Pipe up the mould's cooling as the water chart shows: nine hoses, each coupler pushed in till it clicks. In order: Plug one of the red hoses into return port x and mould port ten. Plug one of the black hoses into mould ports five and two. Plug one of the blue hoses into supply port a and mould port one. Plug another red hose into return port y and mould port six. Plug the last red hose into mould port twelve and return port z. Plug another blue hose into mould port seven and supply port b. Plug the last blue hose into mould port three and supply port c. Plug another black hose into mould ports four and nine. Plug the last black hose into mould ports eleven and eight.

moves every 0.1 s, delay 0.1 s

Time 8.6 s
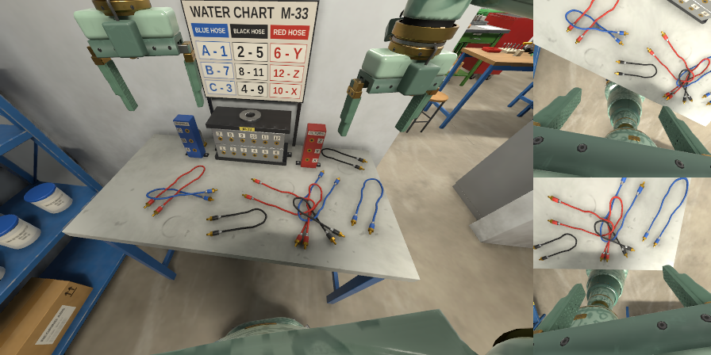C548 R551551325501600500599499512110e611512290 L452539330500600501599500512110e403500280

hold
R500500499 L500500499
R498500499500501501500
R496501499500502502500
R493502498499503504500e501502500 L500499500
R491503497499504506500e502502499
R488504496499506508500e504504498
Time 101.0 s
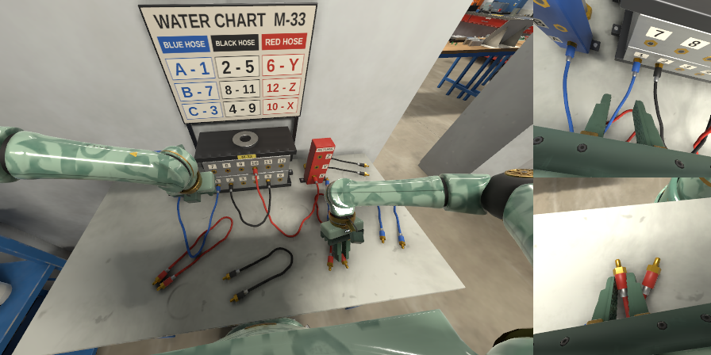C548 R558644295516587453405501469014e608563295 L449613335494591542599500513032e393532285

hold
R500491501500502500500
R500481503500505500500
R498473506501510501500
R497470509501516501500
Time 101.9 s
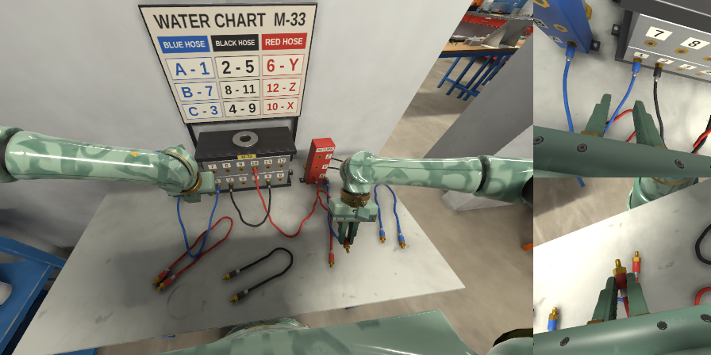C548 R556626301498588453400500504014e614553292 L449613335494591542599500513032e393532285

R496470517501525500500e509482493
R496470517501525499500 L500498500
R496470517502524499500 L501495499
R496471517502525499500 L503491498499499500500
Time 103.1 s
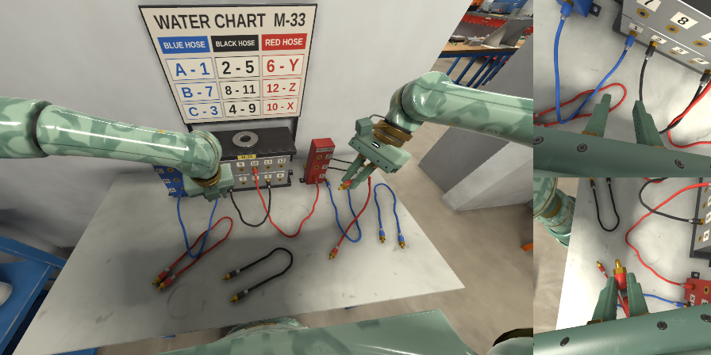C548 R552587323464592482457501590014e623536283 L463609328493597522594500533032e404527291

R499464516501524498500e500483499 L523501488491490496500
R499463516500524498500e497481499 L523500488491491495500
R499463515500524498500 L523500488491491495500
R499463515500524497500 L523500488490491495500
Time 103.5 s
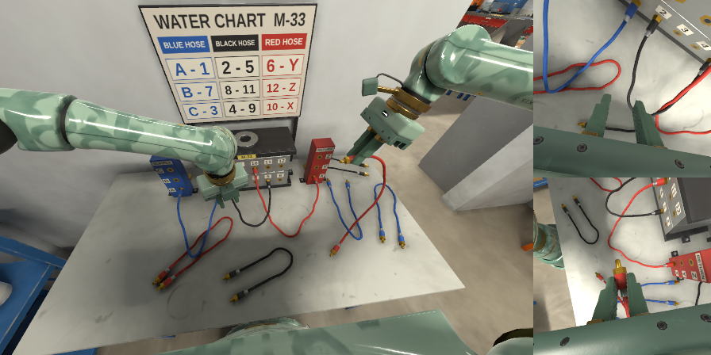C548 R552572330463593496491500600014e623529282 L472609323497600508589499546032e411526295

R500462514499524497500 L523499488491492494500
R500461514499523498500 L523499488491492494500
R500460514499523498500 L523499487491492494500
R500460514499523497500 L524499488491492493500
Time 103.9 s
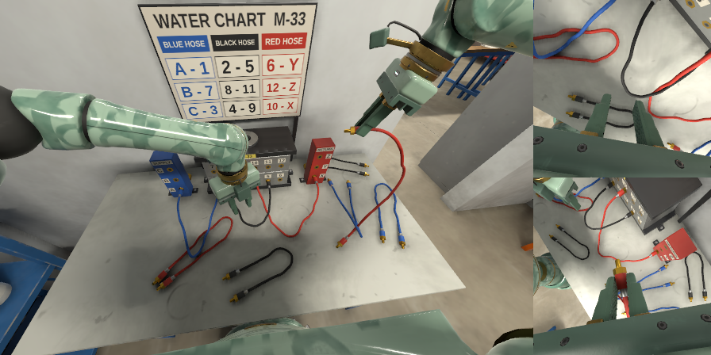C548 R552556336467594508526501597014e621521283 L482609318505600495582499557032e416528297

R500459513499523497500 L524499488491493492500
R500458513499523497500 L524499488491493492500
R501458513499523498500e482468501 L523499488492493493500
R501459511498523498500 L524498488492493492500
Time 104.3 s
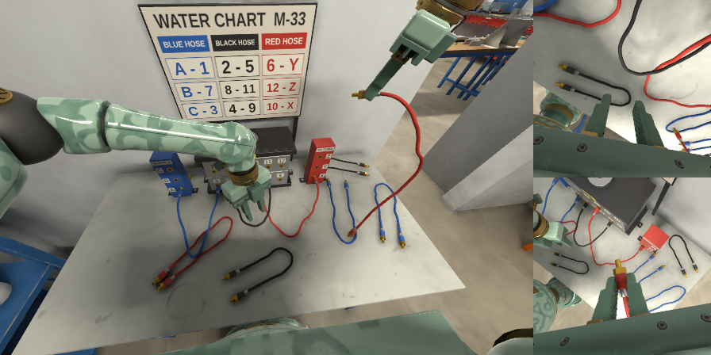C548 R552539342475595516557501582014e615510285 L492608313516597483576499565032e419532298

R500462504498525498500 L524498488492494492500
R498467497498527498500 L524499488492494491500
R497474491499525499500 L524500488492494491500
R497481486499521499500 L524502487493494492500
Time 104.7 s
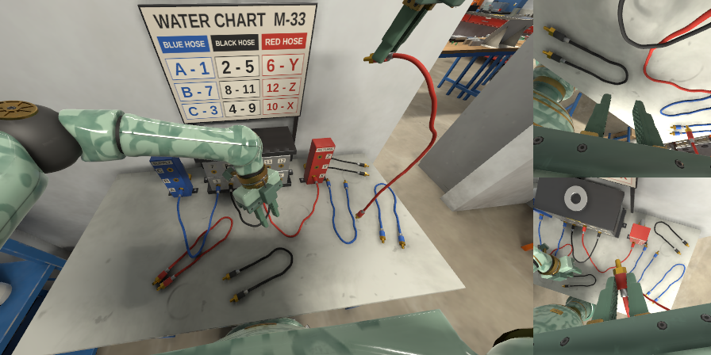C548 R552524344484596522583501556014e608497283 L503608308530592474569498572032e422536299

R496489478499518499500e499488489 L525503487494495493500
R496496471499517499500e504493488 L524505487494495493500
R495499470499514500500e506497489 L523508487495496493500
R495503471499512500500e506500492 L522510487496496494500
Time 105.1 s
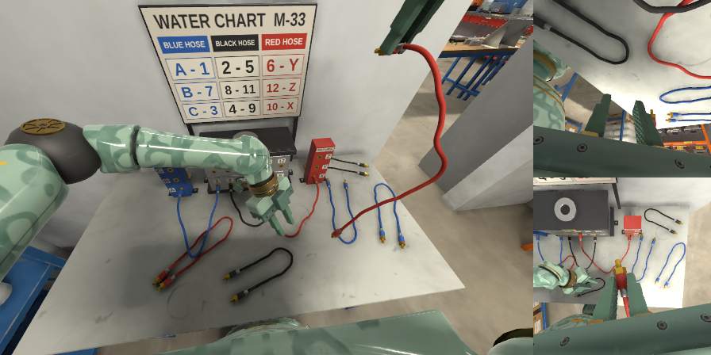C548 R550520334492596525595500532014e607492278 L513610303541586469563498577032e424543299

R494522472499511500500 L521511487497497495500
R494544472499510500500 L519513488498498497500
R496555476499508500500 L518515488499498498500
R497554482499506501500 L517516488499499498500
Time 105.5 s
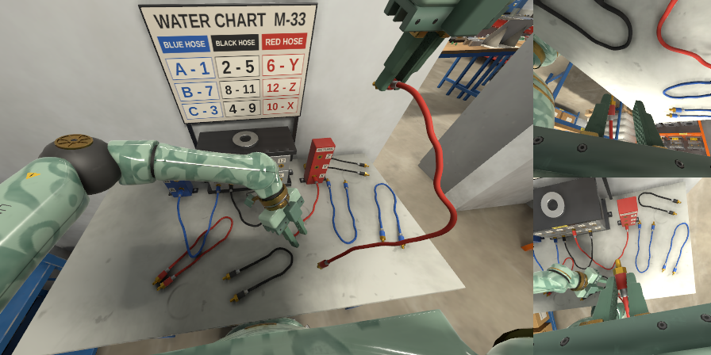C548 R548533323496596526599500517014e611494275 L522616298547582467561498580032e428549299

R498542489499503501500 L514516490
R499530495 L512515491
R499523499 L509511493
R500523499 L506507495500499500500
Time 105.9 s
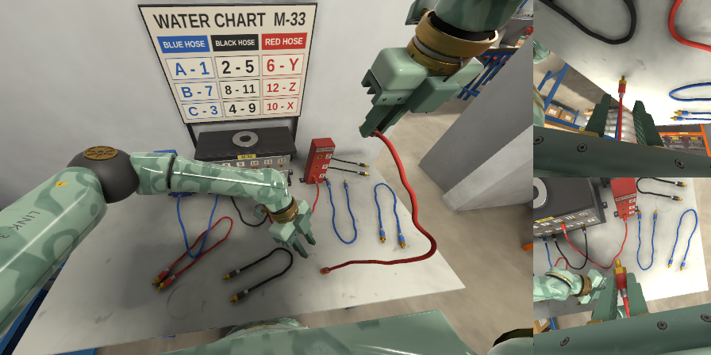C548 R547549319496597526599500513014e615500277 L527622294548581466560498580032e434555299

R500515499
L501501499
hold
hold
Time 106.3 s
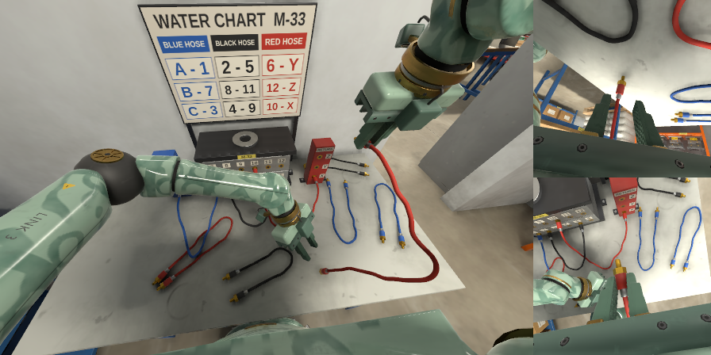C548 R547554319496597525599501513014e616503278 L529624294548581467559498580032e435556299

hold
hold
hold
L503506497
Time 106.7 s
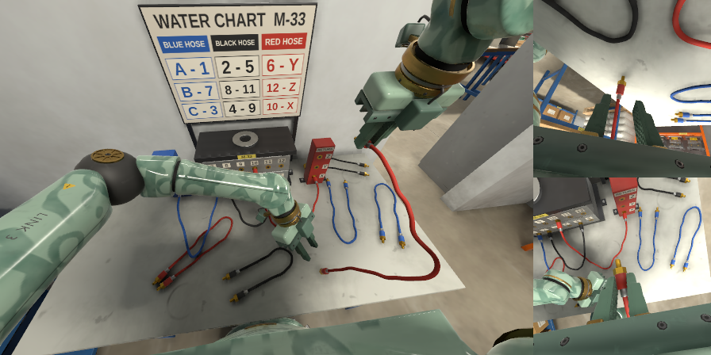C548 R547554319496597525599501513014e616503278 L529624294548581466559498580032e435556299

L506512494500500499500
L510518492499500499500
L513521491499499499500
L516521488
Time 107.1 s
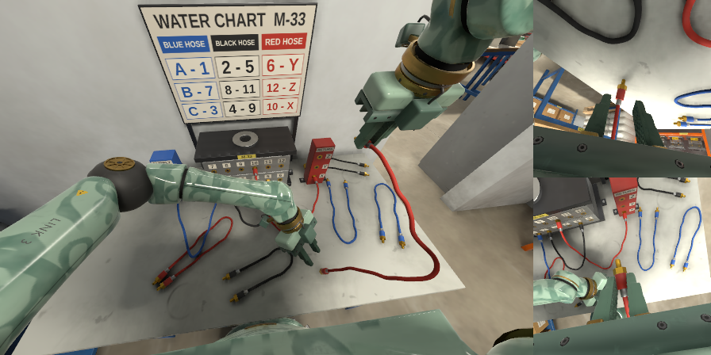C548 R547554319496597525599500513014e616503278 L532630291549580466559498580032e438560298

L517519487500499499500
L516513488
L512507490
L508503494
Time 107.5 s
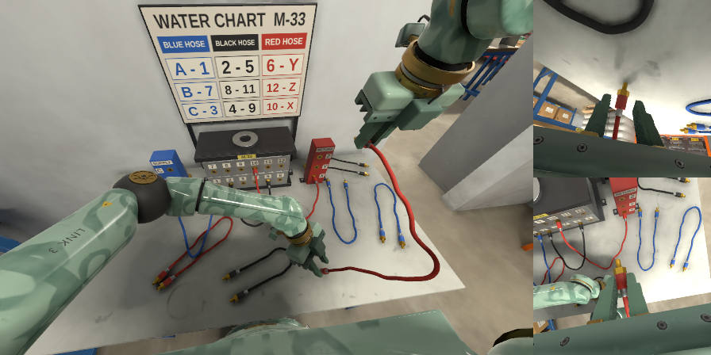C548 R547554319496597525599500513014e616503278 L538637286550579466559498581032e444566296

L505501496
hold
hold
hold
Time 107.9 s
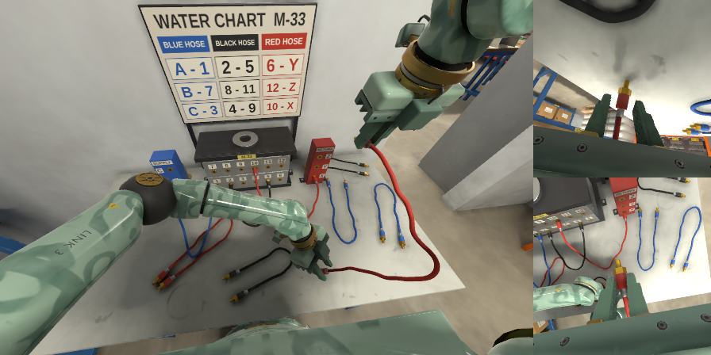C548 R547554319496597525599500513014e616503278 L540637285550580466558498581032e447566296

L500500500500500500468
hold
hold
hold
hold
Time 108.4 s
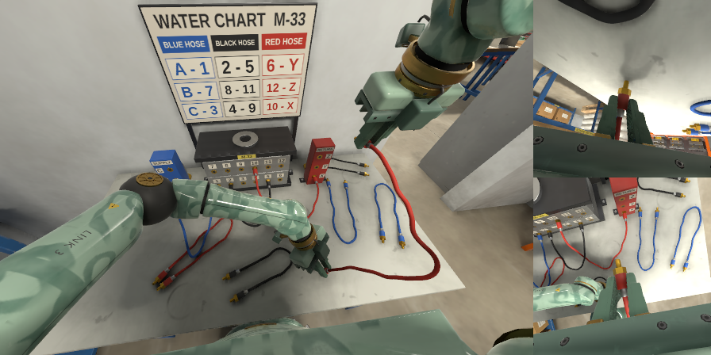C548 R547554319496597525599500513014e616503278 L540638285550580466558498581014e447566296

hold
L494491503
L488481508501501501500
L482470515505504504500
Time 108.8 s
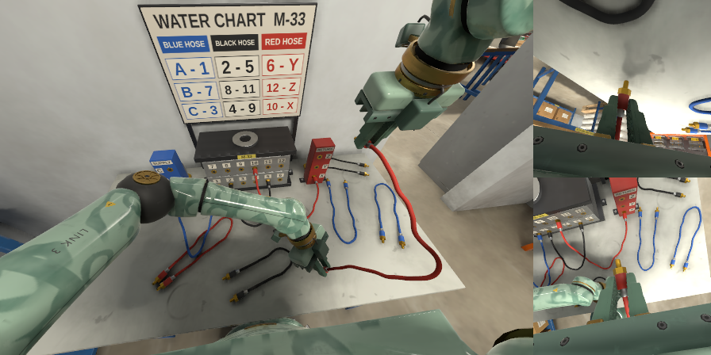C548 R547554319496597525599501513014e616503278 L539635286550580466558498581014e446566296

R499501500 L481464518509507508500
R501507505500501500500 L481461520514510512500
R502514510 L483461521518513514500
R502524514 L484464523521514515500
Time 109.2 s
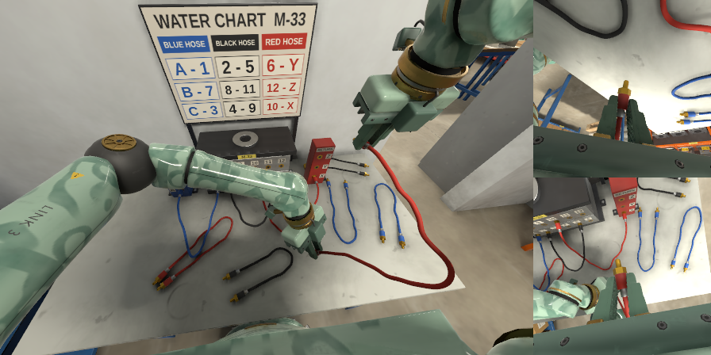C548 R547556321497597525599500513014e616504279 L531620294536590475568493573014e443550300

R502532516 L484468524523514515500
R503539518502500500500 L482472527525515514500
R503542518503500500500 L480476531526515512500
R503543519505500501500 L478481534527514509500
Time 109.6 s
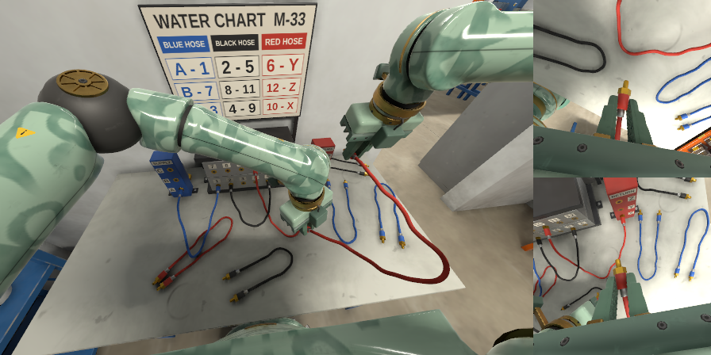C548 R548571328497596526599500513014e616510284 L524607305514599502583487554014e449528300

R503543520507500501500 L476485537527513507500
R504543521510500502500 L476491540527513506500
R504542521512500502500 L478499543527513504500
R504542522514500502500 L484514544524511502500
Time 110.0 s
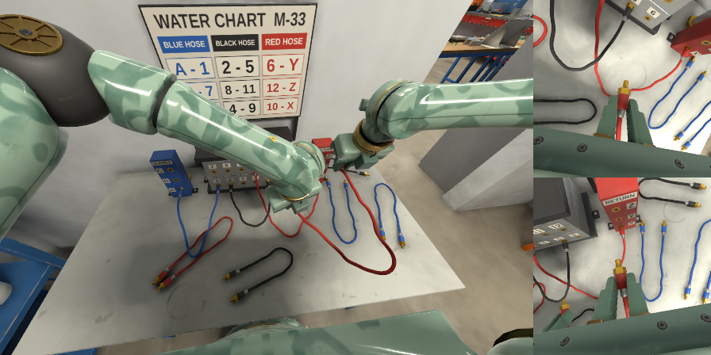C548 R550589336495593536599500513014e616521288 L514602321508592537593479530014e447517297

R503541522515500502500 L491529544519509500500
R502541521513500502500e498525506 L499541540513506499500e494551510
R502542520510500502500 L504547534509504499500e493567508
R500538517507500501500 L506547526505501499500e501561503
